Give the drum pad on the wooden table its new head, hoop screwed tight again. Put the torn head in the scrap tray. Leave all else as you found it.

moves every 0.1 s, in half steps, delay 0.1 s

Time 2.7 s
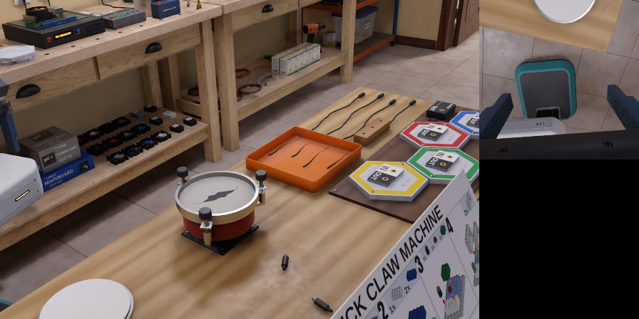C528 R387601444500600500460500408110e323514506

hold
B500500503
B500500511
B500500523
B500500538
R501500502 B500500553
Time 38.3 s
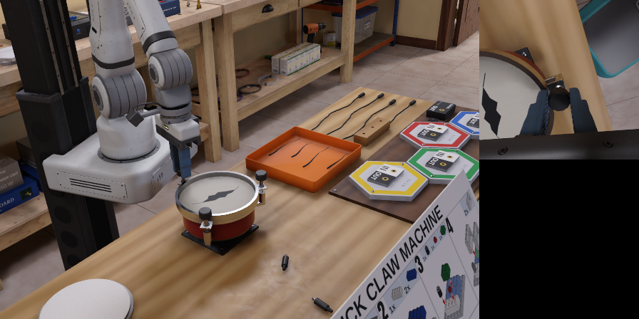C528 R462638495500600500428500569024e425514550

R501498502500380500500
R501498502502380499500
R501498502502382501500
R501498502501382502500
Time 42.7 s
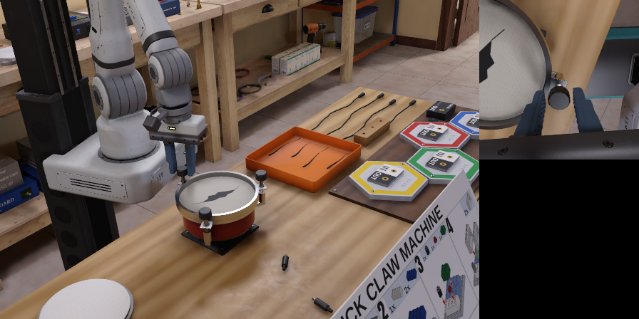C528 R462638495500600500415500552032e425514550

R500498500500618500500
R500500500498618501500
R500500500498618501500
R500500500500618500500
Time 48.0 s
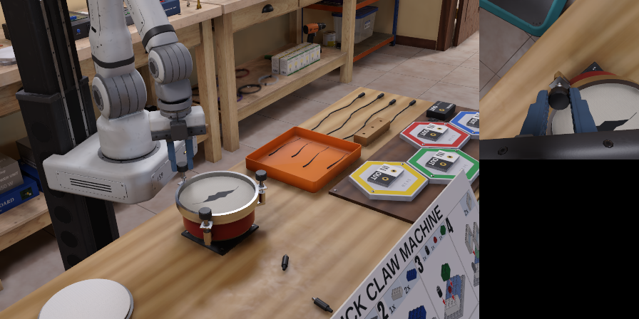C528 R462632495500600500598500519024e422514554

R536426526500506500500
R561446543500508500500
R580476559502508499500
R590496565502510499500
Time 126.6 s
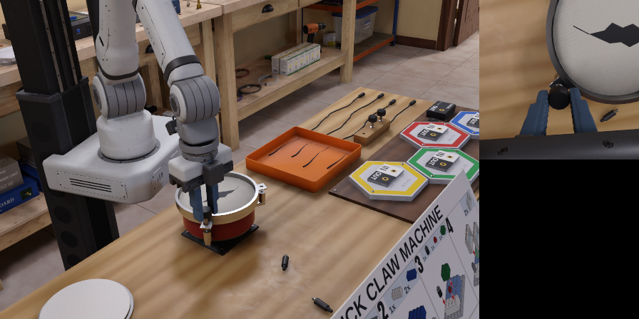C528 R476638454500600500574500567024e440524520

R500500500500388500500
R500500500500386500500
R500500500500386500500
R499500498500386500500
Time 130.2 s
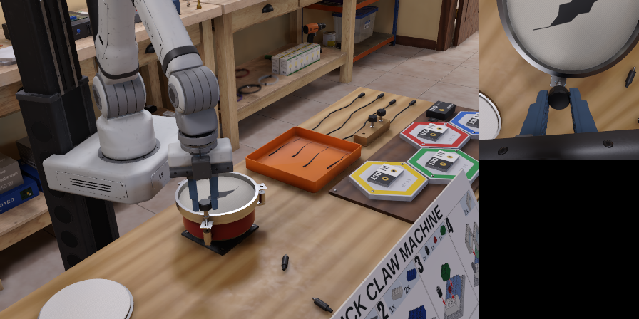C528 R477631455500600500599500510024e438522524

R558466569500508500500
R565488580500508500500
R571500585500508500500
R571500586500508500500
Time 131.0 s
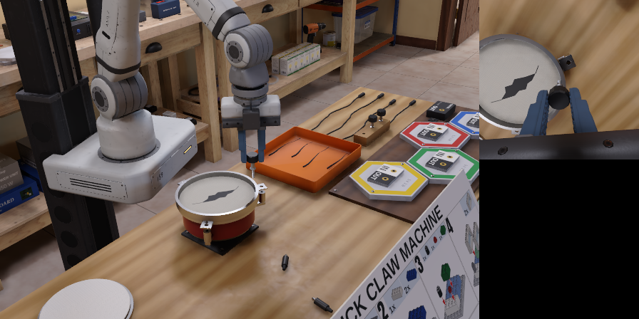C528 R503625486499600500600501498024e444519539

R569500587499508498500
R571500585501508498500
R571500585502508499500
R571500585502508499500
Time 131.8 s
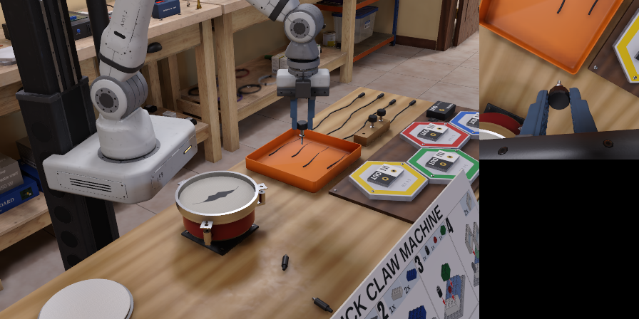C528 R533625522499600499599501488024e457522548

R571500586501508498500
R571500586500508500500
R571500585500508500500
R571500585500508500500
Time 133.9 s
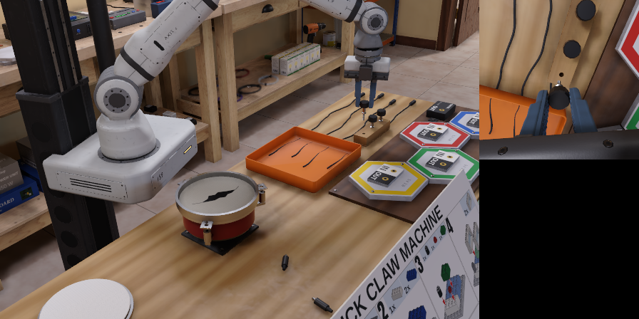C528 R577641575500600500595500469024e492546567

R501536496
R499536498
R500530500
R500518500
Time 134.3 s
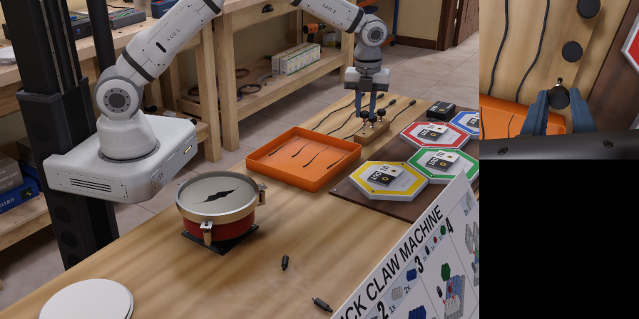C528 R577648574500600500595500469024e495549567

R500506500
hold
hold
R500512500
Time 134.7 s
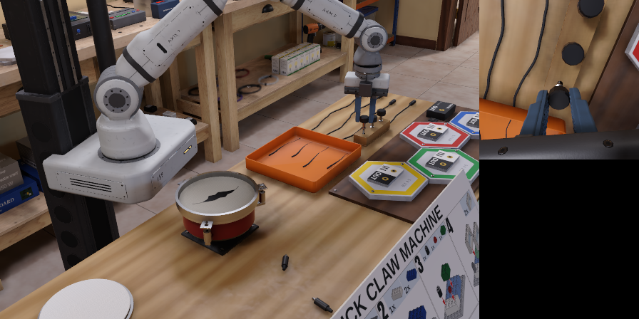C528 R578650574500600500595500469024e495549567

R500524500
R498526499
R500518500
hold
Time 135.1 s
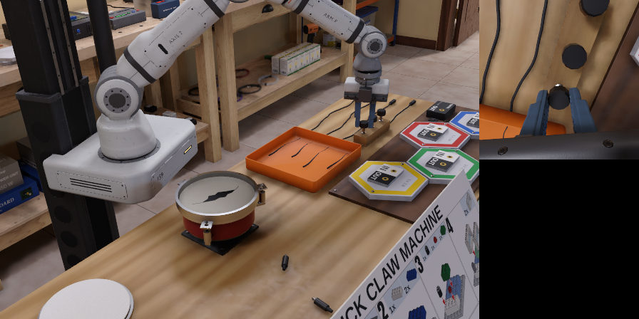C528 R577654574500600500595500469024e496551567

R500506500
hold
hold
R500506500500500500514
hold
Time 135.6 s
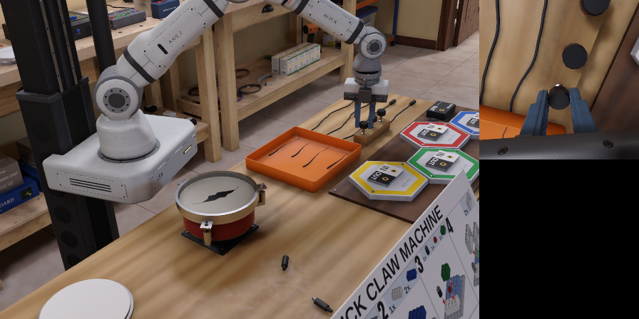C528 R577654574500600500595500469025e496551567

hold
hold
hold
hold
R500480500
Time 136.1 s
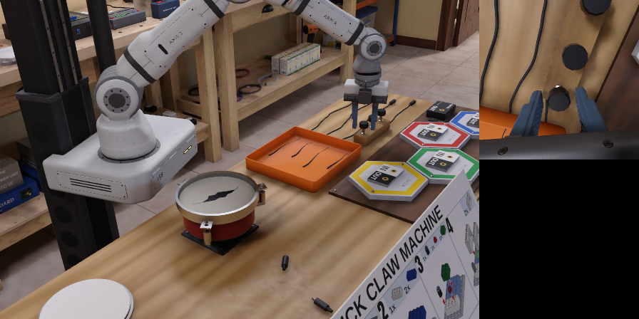C528 R578655574500600500595500469038e496551567

R497460497
R483446482500510500500
R465446464500520500500
R443460441500530500500
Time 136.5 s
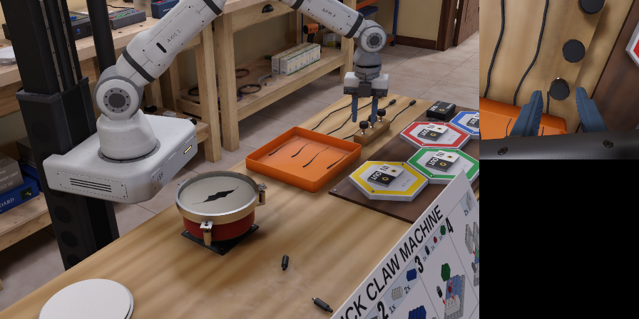C528 R575647572500600500593500464038e491545565

R428478426500538500500
R422488418500544500500
R422488418500544500500
R420488420498542501500
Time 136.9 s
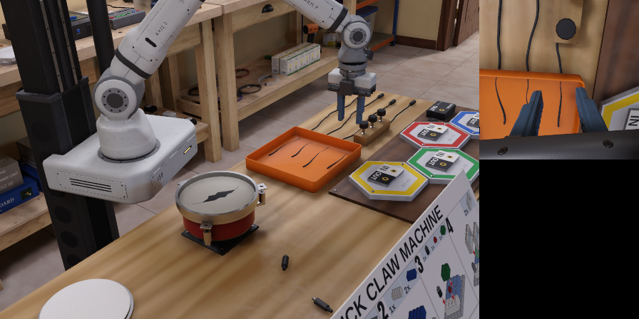C528 R561642557501600501580500440038e479534557

R420488418499542502500
R422488418501544502500
R422488418500544500500
R420488420498544501500
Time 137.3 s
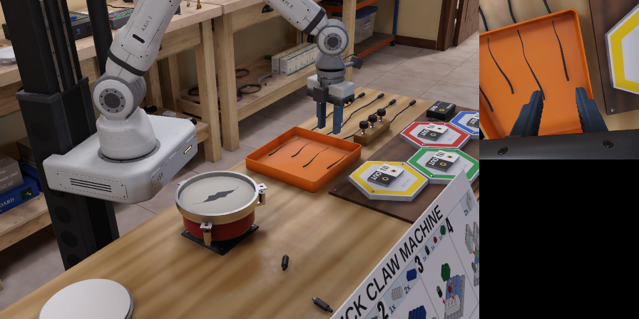C528 R545640540500600501558500419038e468527551

R420488420499542502522
R422488418501542502500
R422488418500542500500
R422488418498544501500
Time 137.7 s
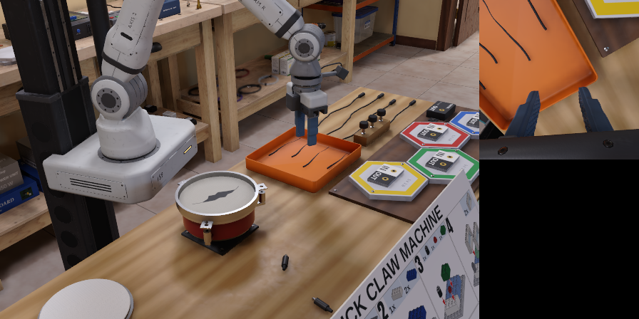C528 R528638523500600501531501405053e456522546

R422488420498544501500
R422490418499544502500
R422490418501542502500
R422492418500542500500
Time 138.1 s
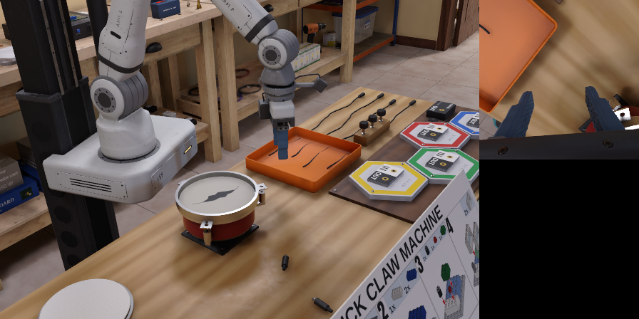C528 R512635507500600500500500400060e447519542

R422492418498544501500
R422496418499544502500
R422498418499544502500
R422500418498542501500
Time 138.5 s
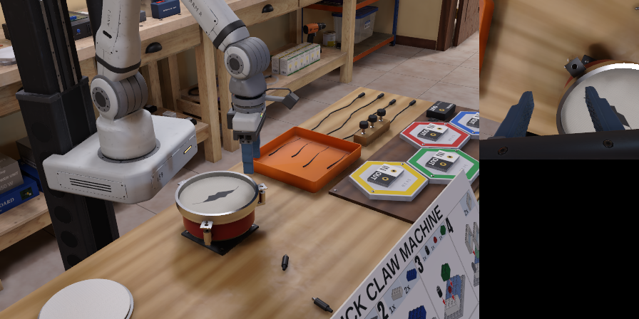C528 R496634490500600500469500405060e441518538

R422500418498542501500
R423500415500544500500
R423500415501544502500
R421500416499544502500
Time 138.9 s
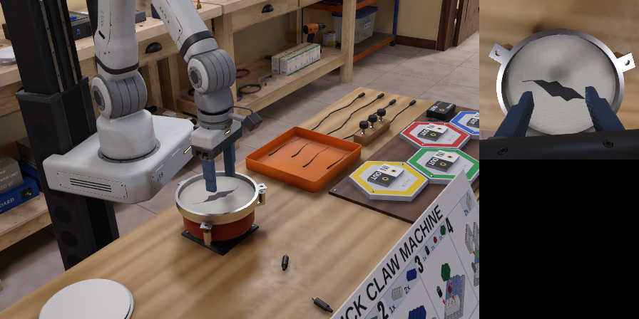C528 R479634473501600500441501419060e436519532

R422500418498542501500
R421500416498542501500
R421500416500544500500
R421504416501544502500
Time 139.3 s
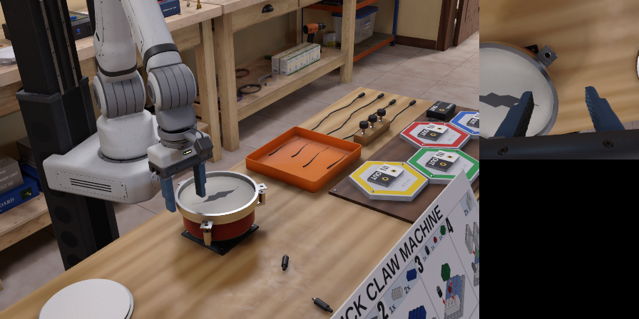C528 R463634456500600500420500441060e433521524

R422508418499544502500
R422508418498542501500
R424508417498542501500
R422508418500544500500
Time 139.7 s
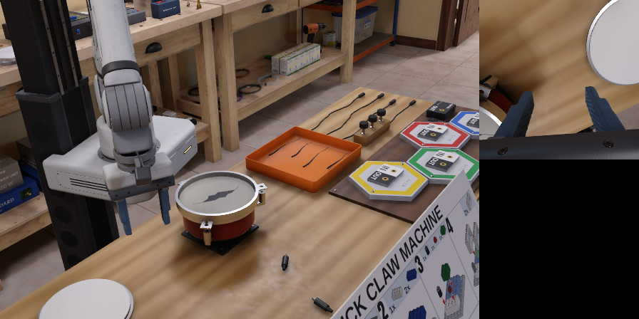C528 R446635439501600500405501468060e428526513

R422510418501544502500
R422508418498544501500
R424508419498542501500
R431508428498538501500
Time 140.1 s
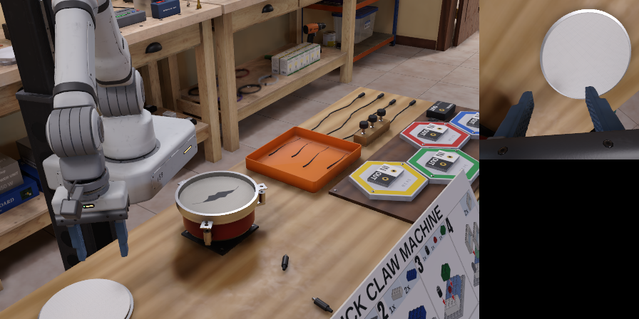C528 R430637422500600500400500499060e423533501

R443506441501530502500
R468504465500518500500
R488502487
hold
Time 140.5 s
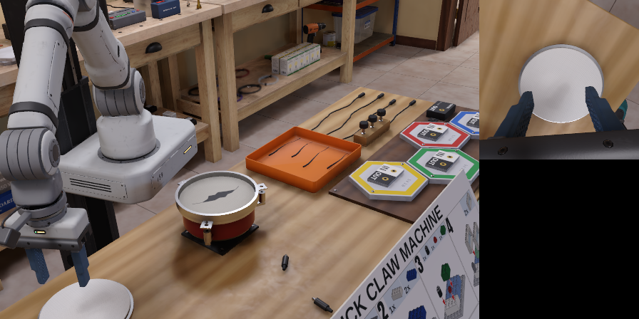C528 R420638412501600500402501518060e419537494

hold
hold
R497520482
R493544460
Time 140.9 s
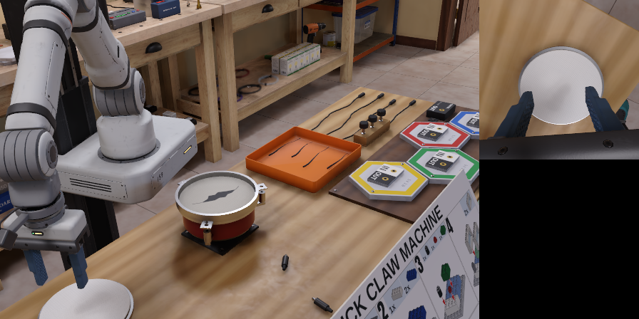C528 R420639411500600500402500517060e419538493

R491564444
R492570440
R491572444498500501500
R491576453
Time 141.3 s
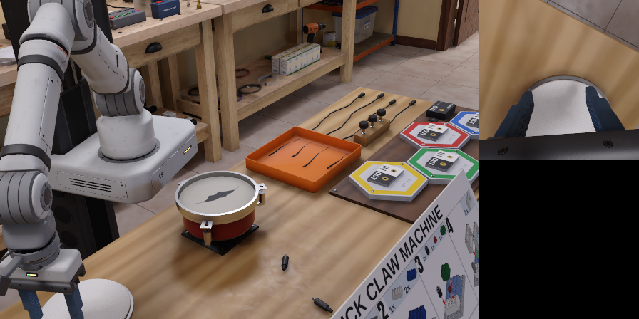C528 R419654399500600500402500517060e419551481

R494566471
R500552492
R506530521498496501500
R513510548500492500500
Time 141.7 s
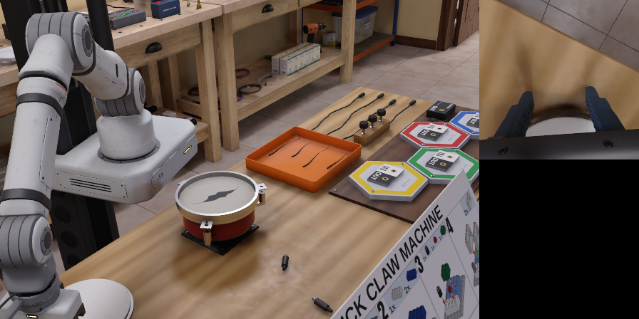C528 R418665397500600500401500517060e418557476

R516498568
R515498579500498500500
R510500582500502500500
R506498583500506500500
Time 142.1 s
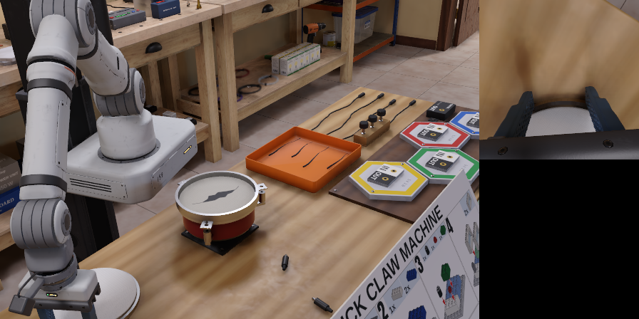C528 R421665412500600499401500514060e420547484

R506498583500510500500
R506500583500512500500
R508500583502510499500
R511500578502508499500
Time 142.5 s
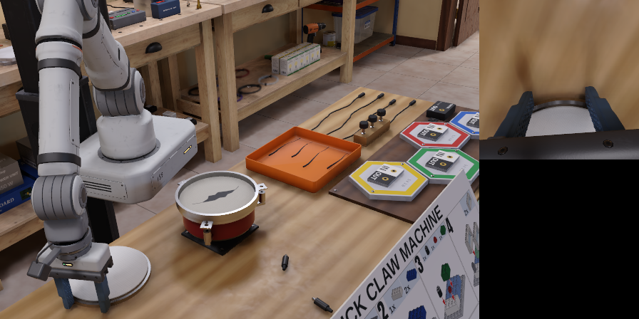C528 R422665429500600499402500521060e421539493

R513498571
R512498559
R507500535
hold
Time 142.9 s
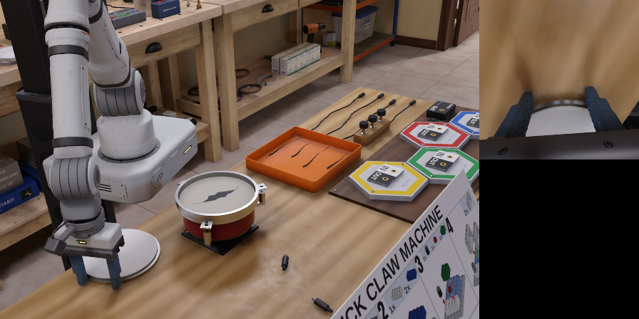C528 R425665441500600499403500523060e422534499

hold
hold
R499488498
R501474498500498500500
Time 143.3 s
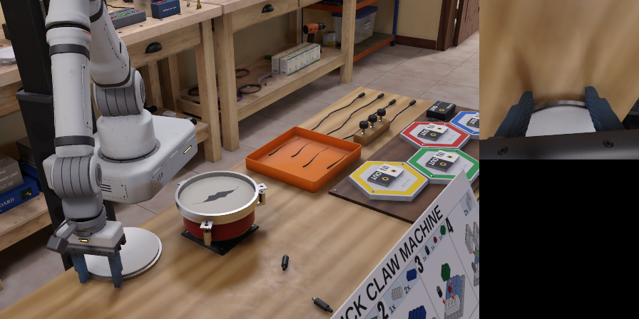C528 R425664441500600500403500523060e422533500

R511450511500486500500
R525434531500468500500
R543428553500444500500
R558434567501428502500
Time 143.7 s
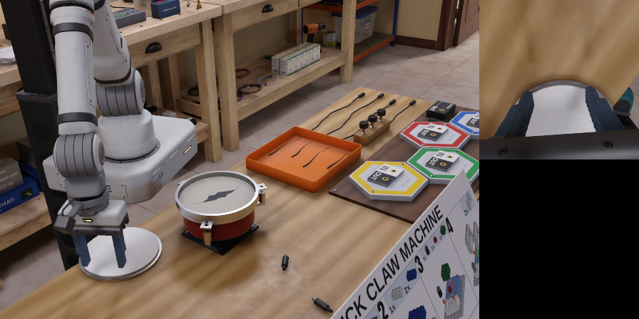C528 R430652446500600500400500502060e423526511

R564438576501420502500
R565438578500418500500
R565440578502416499500
R567446577502416499470
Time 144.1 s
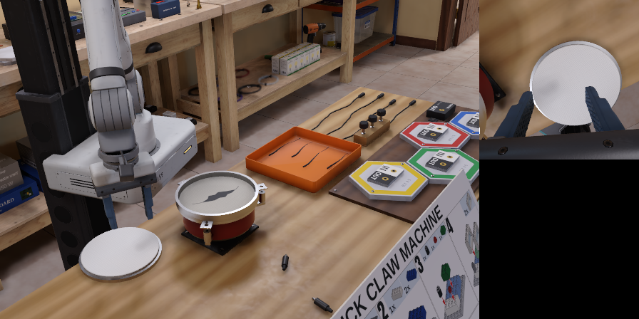C528 R443640462500600499415499447060e426519529

R567462577502416499500
R565480578502418499500
R565492578502418499500
R566498575502416499500
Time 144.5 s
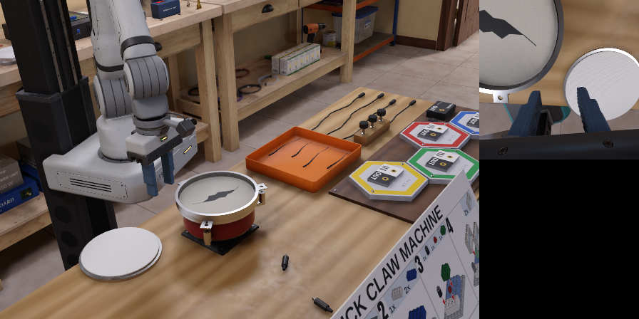C528 R457634478499600499459499409032e426515542

R567498577502416499500
R564500576502418499500
R561500571500424500500
R552500561500434500500
